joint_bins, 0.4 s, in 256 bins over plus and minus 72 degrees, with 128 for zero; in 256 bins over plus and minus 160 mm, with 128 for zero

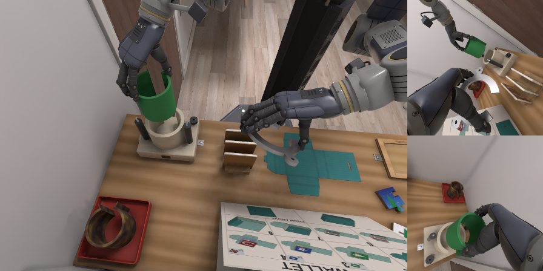R joints -4 29 -19 91 -6 -84 23, 555 -86 281, 0 0 -100, 100 -3 0, 88, tips 15 -5 125, 24 98 125, 6 98 125, -10 42 56, -22 41 51. L joints -1 0 23 109 48 -81 -88, 448 195 251, 44 -2 -90, -41 88 -22, 96, tips 15 23 118, 21 -110 122, 4 -110 123, -13 -106 122, -27 -101 104. Torso joints 743. Base. Camera 706 260 640, -34 -37 -86, -72 70 -2

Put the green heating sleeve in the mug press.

127 124 127 123 126 136 130 194 128 128 128 128 128 128 128 128 128 128 128 128 128 128 128 128 128 128 128 128 128 128 255 128 128 128 128 128 128 128 128 128 128 128 128 128 128 128 128 128 128 128
